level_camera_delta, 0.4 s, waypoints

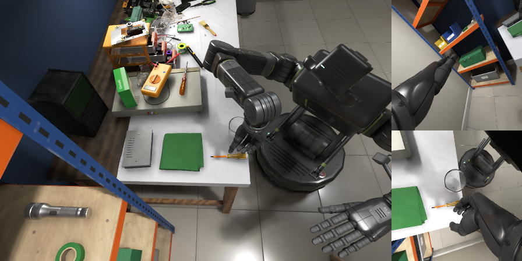R 83 663 321, -49 79 -37, 55 61 57, 28, tips 14 25 124, 21 68 126, 4 68 126, -12 68 122, -28 71 110. L 318 651 80, -39 91 -16, 84 42 34, 30, tips 56 -104 75, 27 -144 97, 5 -154 101, -18 -145 98, -39 -121 88. Camera 1530, -6 86 51, 100 7 0

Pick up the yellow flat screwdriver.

R512509489520449496501t500500500i500500500m500500500r500500500l500500500 L500500500500500500501t500500499i500500500m500499499r500500500l500498497
